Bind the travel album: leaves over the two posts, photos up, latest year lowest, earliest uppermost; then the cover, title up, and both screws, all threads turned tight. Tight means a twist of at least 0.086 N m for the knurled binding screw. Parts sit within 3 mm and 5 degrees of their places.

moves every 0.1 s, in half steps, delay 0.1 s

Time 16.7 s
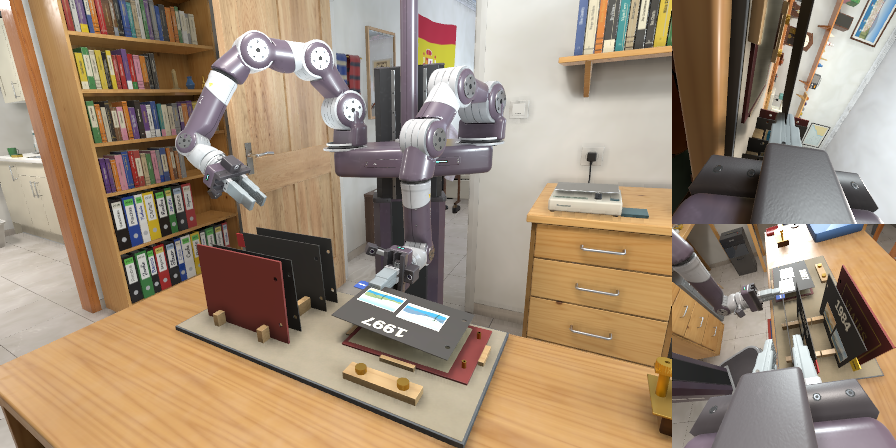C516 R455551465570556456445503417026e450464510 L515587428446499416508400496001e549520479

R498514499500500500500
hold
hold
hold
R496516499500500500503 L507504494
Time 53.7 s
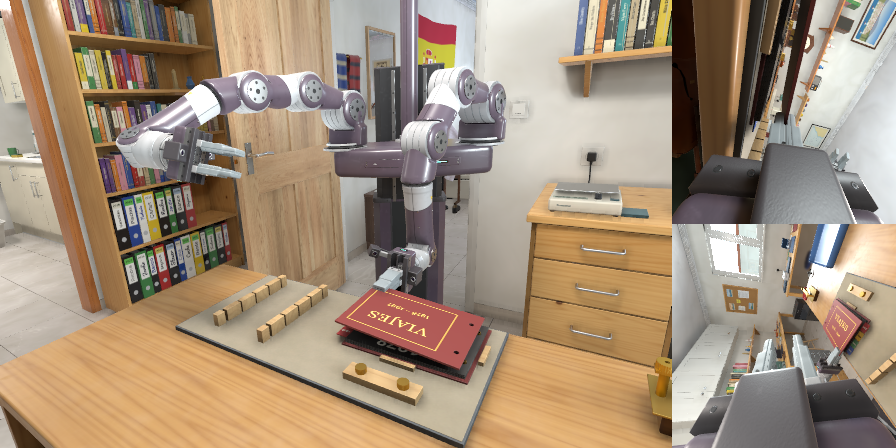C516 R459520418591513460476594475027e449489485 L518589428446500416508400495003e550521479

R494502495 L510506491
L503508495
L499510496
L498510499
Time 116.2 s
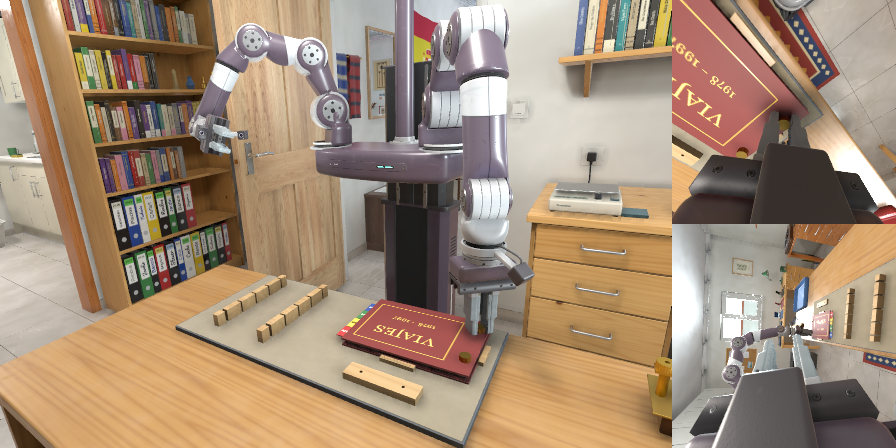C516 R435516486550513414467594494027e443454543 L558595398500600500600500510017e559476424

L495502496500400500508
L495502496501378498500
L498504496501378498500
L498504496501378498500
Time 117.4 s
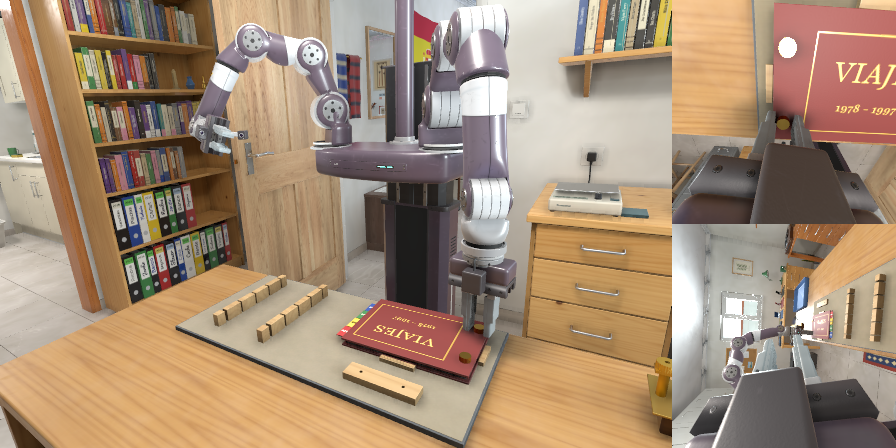C516 R435516486550513414467594494027e443454543 L558595398500600500417500556025e558476424

L497502497501376498500
L497504497500376497500
L498504499498376499500
L498504499500376500500
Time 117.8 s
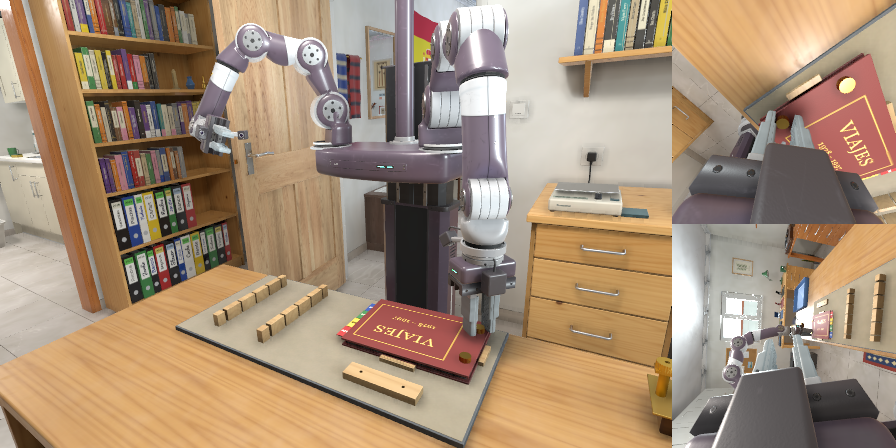C516 R435516486550513414467594494027e443454543 L558595398500600500405500470025e558476424

L500502497500376500500
L498502496501378498500
L497504497501378498500
L497504497498376499500
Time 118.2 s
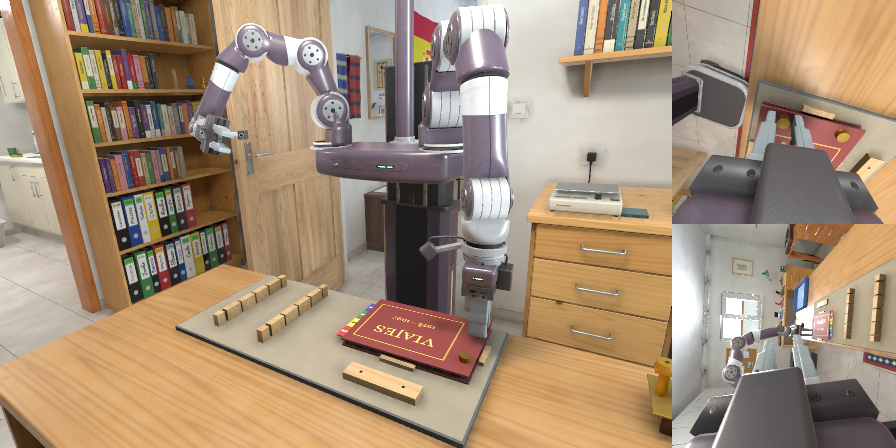C516 R435516486550513414467594494027e443454543 L558595398500600501463500407025e559476424

L498504499498376499500
L498502499501378498500
L497502497501378498500
L497504497500376497500
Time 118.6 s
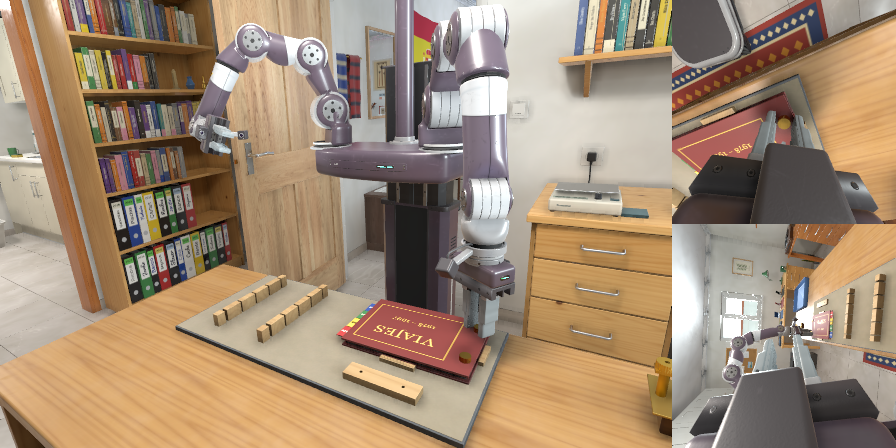C516 R435516486550513414467594494027e443454543 L558595398500600500549501413025e558476424

L498504499498384499488
L498504499500428500500
L497502497500484500500
L497502497500548500500
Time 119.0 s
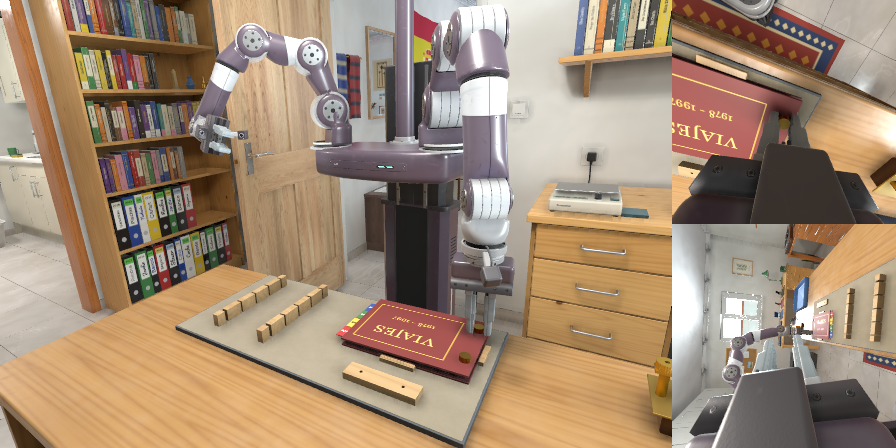C516 R435516486550513415467594494027e443454543 L558595398500600500592500461017e559476424

L497502497500596500500
L497502497502620501500
L497502497502622501500
L497502497500622503500
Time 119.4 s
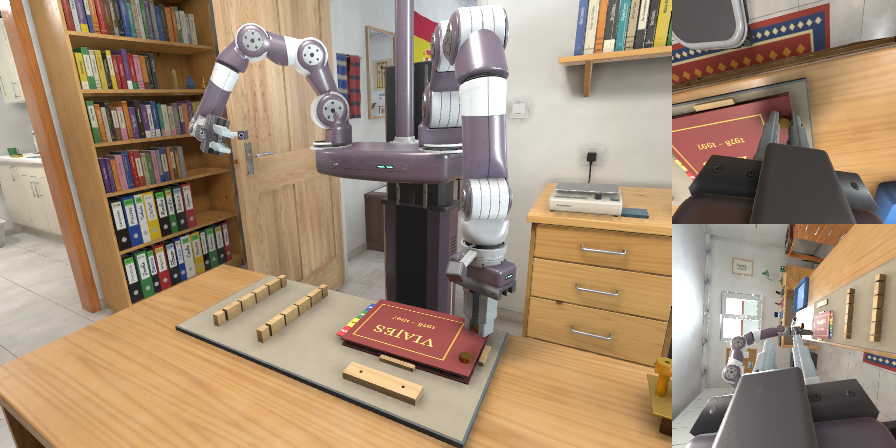C516 R435516486550513414467594494027e443454543 L558595398500600500547500412017e558476424

L497502497500624503500
L498502499502624501500
L498502499500624500500
L498502499500622500500
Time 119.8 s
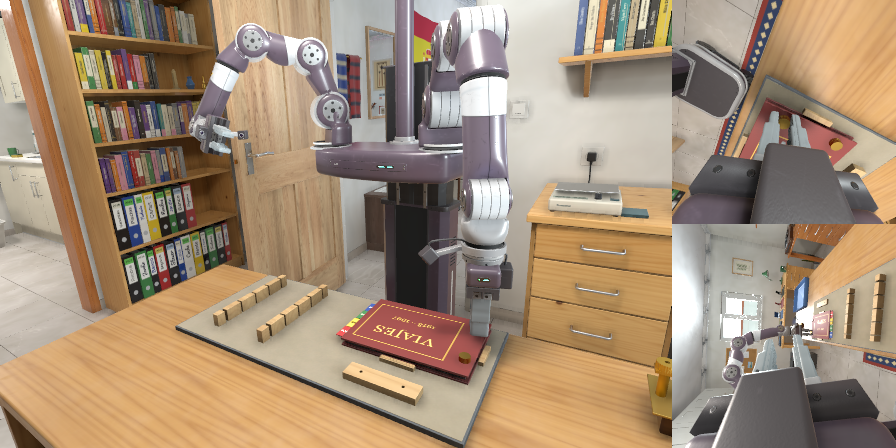C516 R435516486550513414467594494027e443454543 L558595398500600500461500408017e558476424

L498502499502622501500
L497502497502624501500
L497502497502624501500
L497502497499624502500
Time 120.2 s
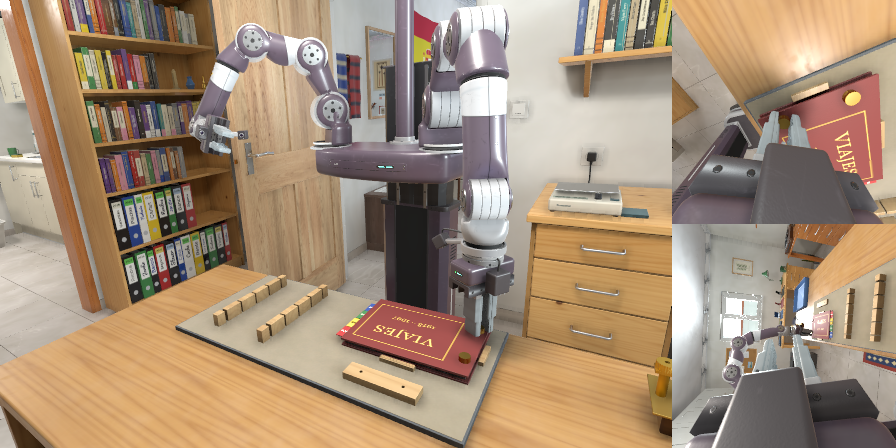C516 R435516486550513415467594494027e443454543 L558595398500600500404500472017e558476424

L497502497499622502500
L498502499502622501500
L498502499502624501500
L497502497502624501500
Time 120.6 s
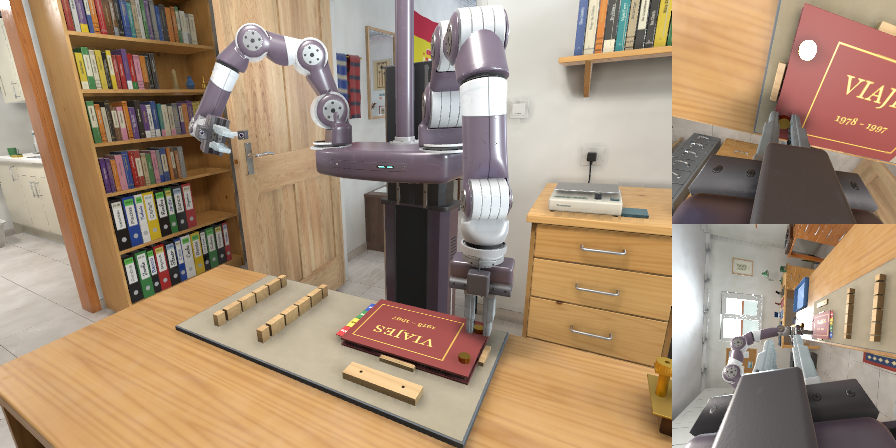C516 R435516486550513415467594494027e443454543 L558595398500600500418500557017e558476424

L497502497499622502500
L497502497499622502500
L498502499500622500500
L497502500500624500500
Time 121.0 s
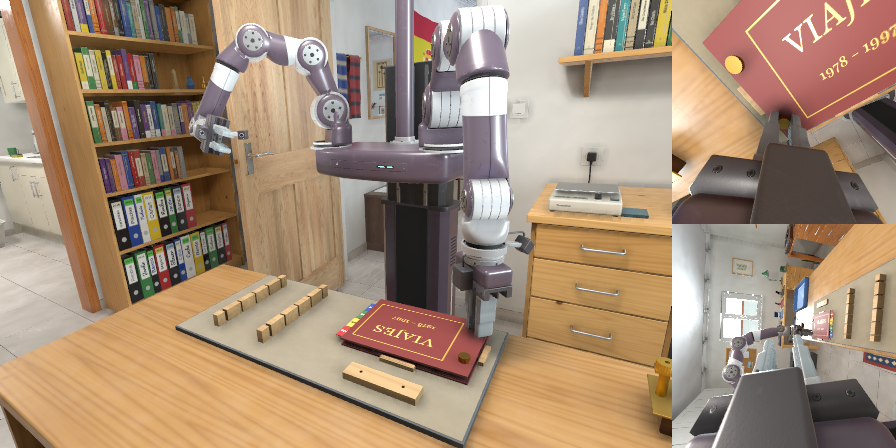C516 R435516486550513415467594494027e443454543 L558595398500600500492500600017e558476424

L497502500502624501500
L497502500502624501500
L497502500502622501500
L497502500500622503500
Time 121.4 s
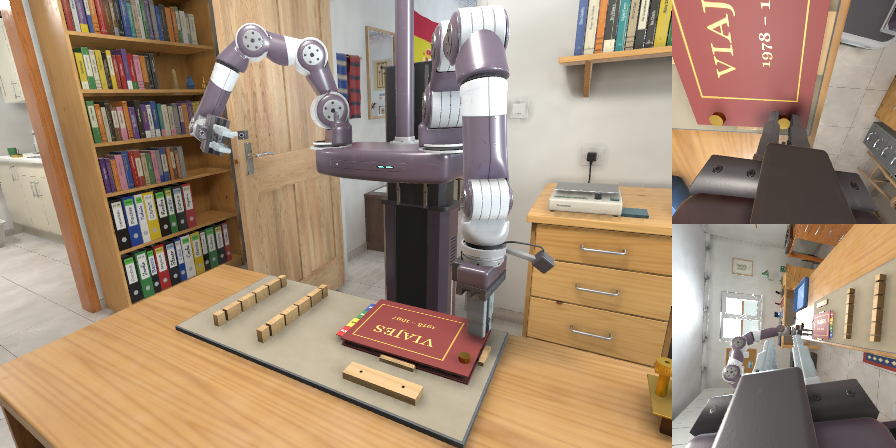C516 R435516486550513415467594494027e443454543 L558595398500600500572500569017e558476424

L496502499500614503500
L497502497500574500500
L497502497500530500500
hold
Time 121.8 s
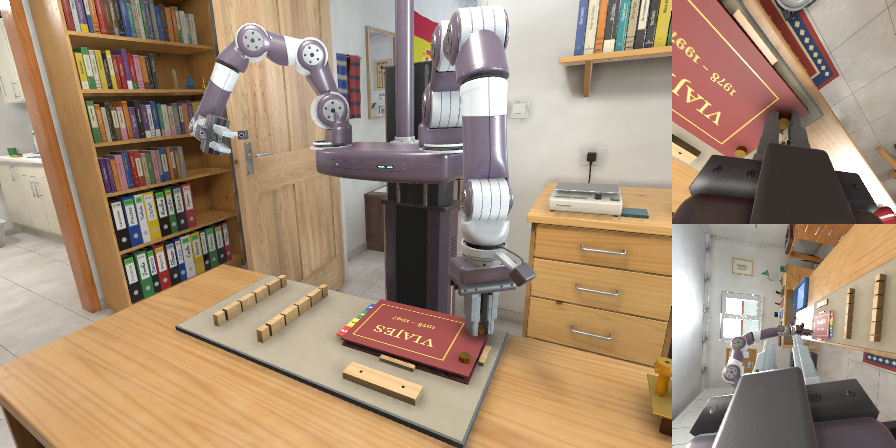C516 R435516486550513414467594494027e443454543 L558595398500600500599500510017e558476424

hold
L497502497500450500510
L497504497500400500508
L496504499500378500500
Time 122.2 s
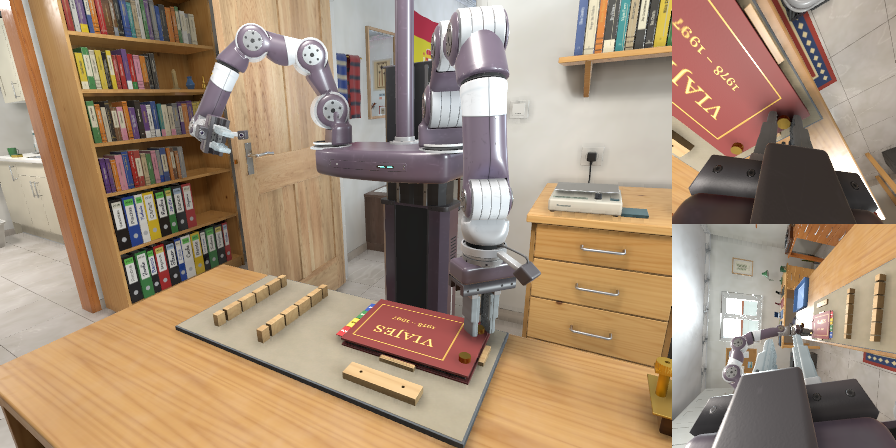C516 R435516486550513415467594494027e443454543 L558595398500600500595500532027e558476424

L498504499501378498500
L498502499501376498500
L497502497501376498500
L497504497500376497500
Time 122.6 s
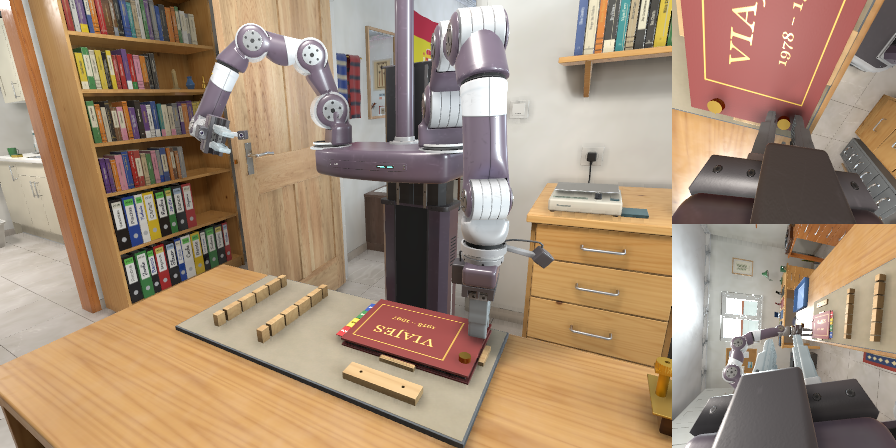C516 R435516486550513414467594494027e443454543 L558595398499600500534500594025e559476424

L500504497500376497500
L498504499501376498500
L497502497500376500500
L497502497500378500500
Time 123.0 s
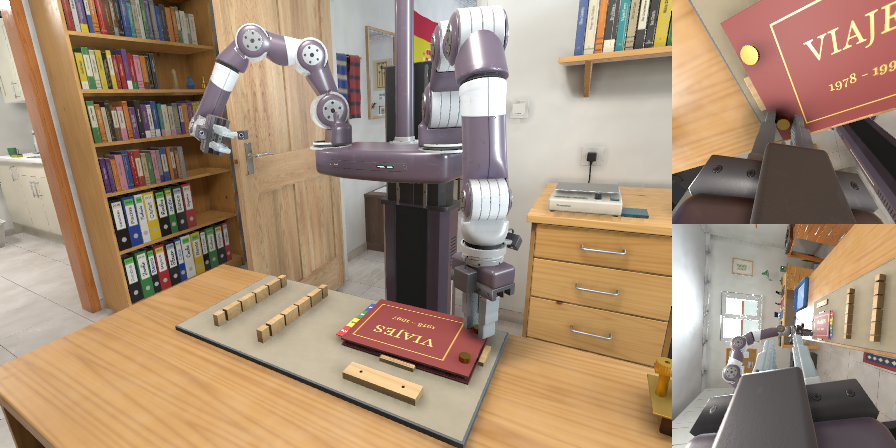C516 R435516486550513414467594494027e443454543 L558595398500600500448500585025e558476424

L498504499501378498500
L498504499501376498500
L497504497501376498500
L497502497500376500500
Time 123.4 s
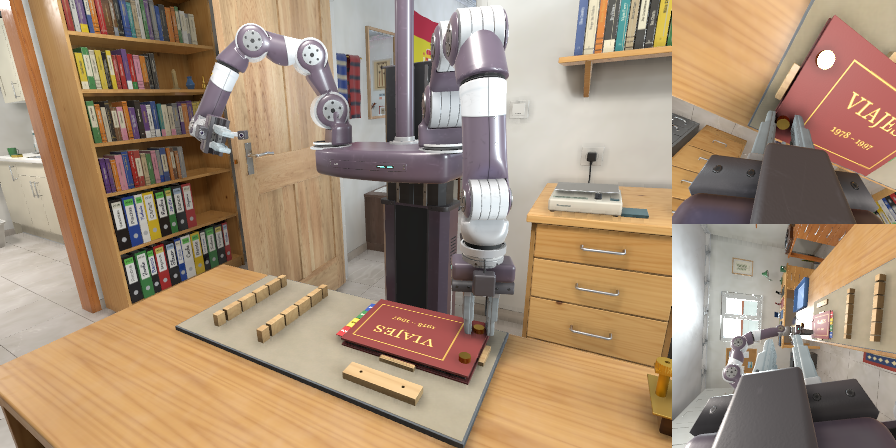C516 R435516486550513414467594494027e443454543 L558595398500600500401500514025e558476424

L500502497498376499500
L500504497500376497500
L497504497501376498500
L497504497500378500500
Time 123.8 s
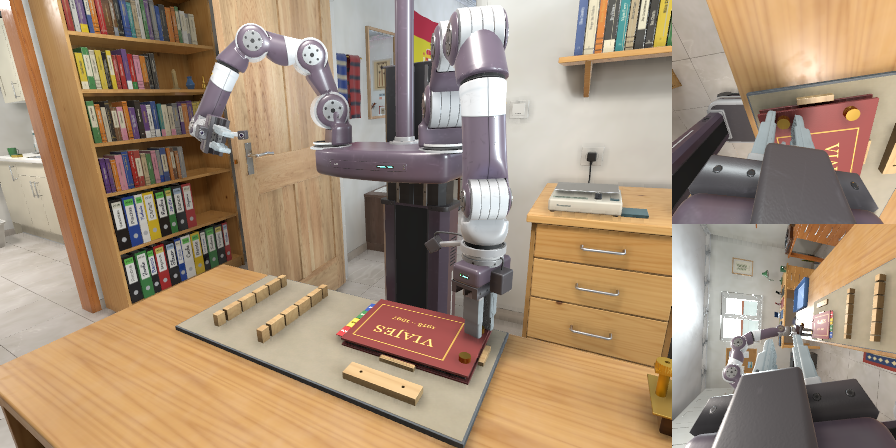C516 R435516486550513414467594494027e443454543 L558595398500600500427500431025e558476424

L498502499500376500500
L498502499500376500500
L497502497501376498500
L497504497501378498500
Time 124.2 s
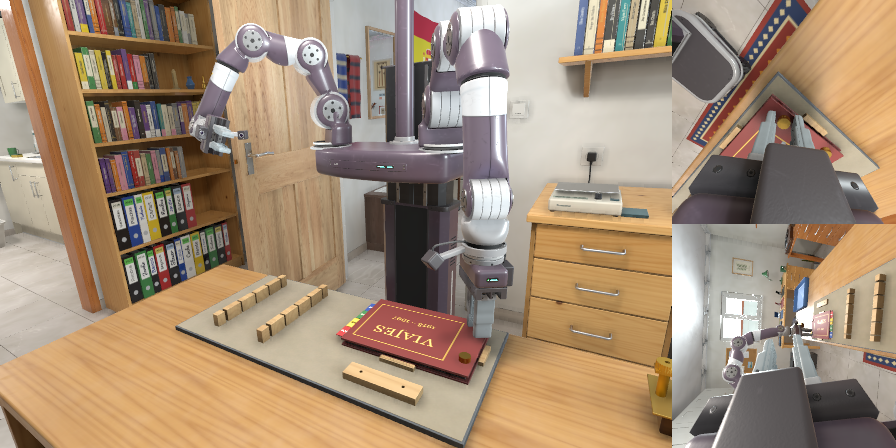C516 R435516486550513414467594494027e443454543 L558595398499600500508500400025e559476424

L497504497500386497484
L500504497498428499500
L500504497500482500500
L498504499500548500500
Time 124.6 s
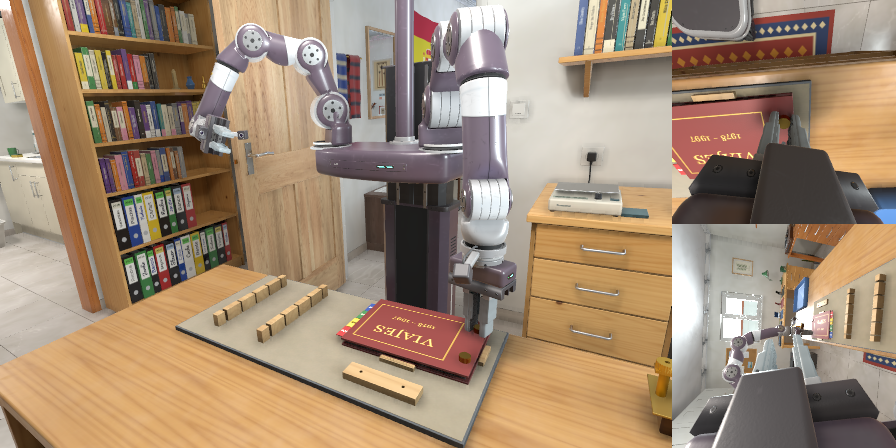C516 R435516486550513414467594494027e443454543 L558595398500600500566500425016e558476424

L498504499500596500500
L498504499502618501500
L497504497502624501500
L497504497502624501500
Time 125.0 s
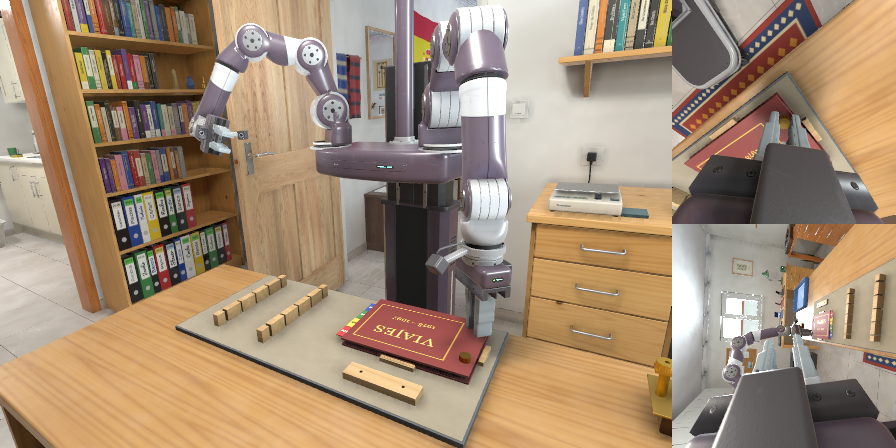C516 R435516486550513414467594494027e443454543 L558595398500600500506500400016e558476424

L498504496502622501500
L498502496502622501500
L498502496502622501500
L497502497502624501500
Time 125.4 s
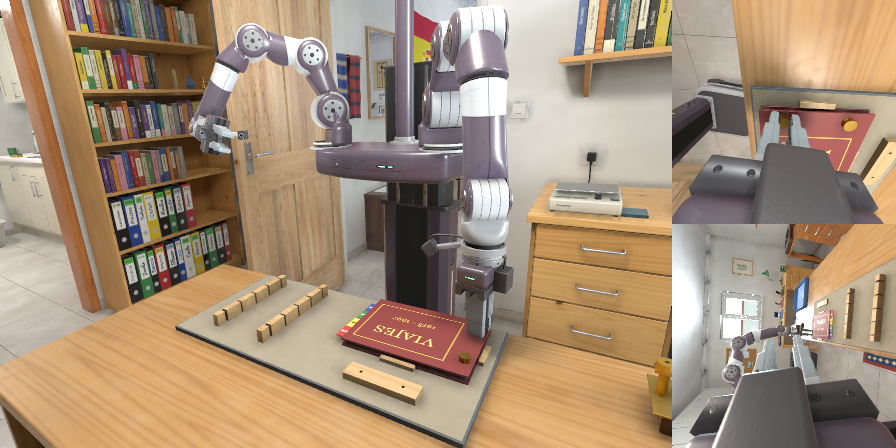C516 R435516486550513415467594494027e443454543 L558595398500600500426500433016e558476424

L498502499500624500500
L498502499500624500500
L498502499500624500500
L497502497502622501500
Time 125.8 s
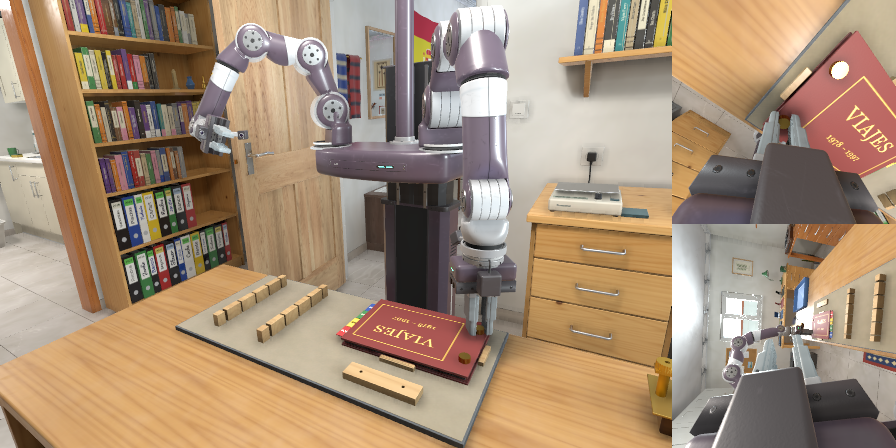C516 R435516486550513414467594494027e443454543 L558595398500600500401500515016e558476424

L497502497502622501500
L497502497500624503500
L498502499500616503500
L497502500500574500500
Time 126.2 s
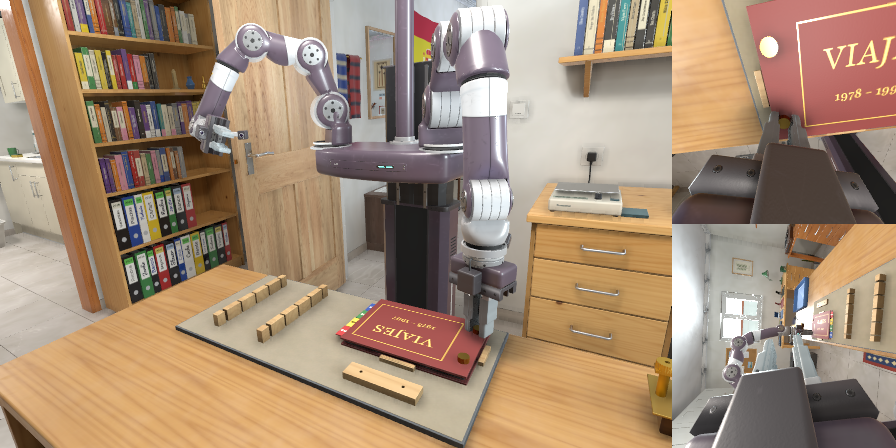C516 R435516486550513415467594494027e443454543 L558595398500600500449500586017e558476424

L497502500500530500500
hold
hold
L497502500503500500514
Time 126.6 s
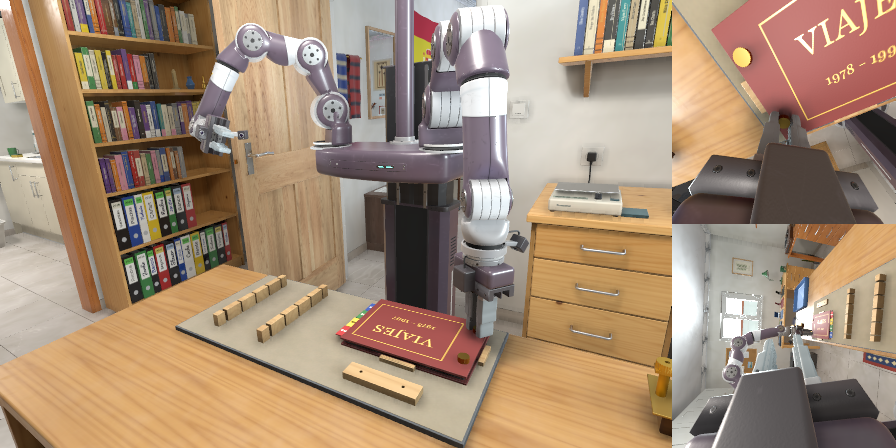C516 R435516486550513415467594494027e443454543 L558595398500600500469500595016e558476424

hold
hold
hold
hold
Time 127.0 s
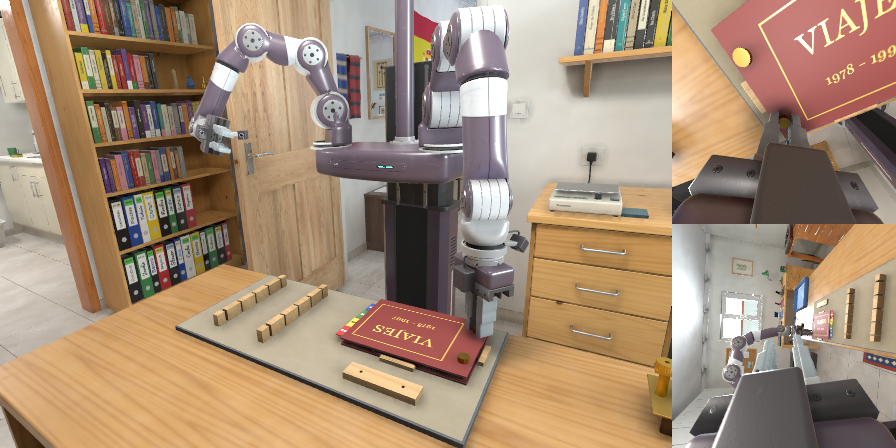C516 R435516486550513414467594494027e443454543 L558595398500600500469500595029e558476424

L497504497500500500500
L497502497500500500510
L497492497
L500476497
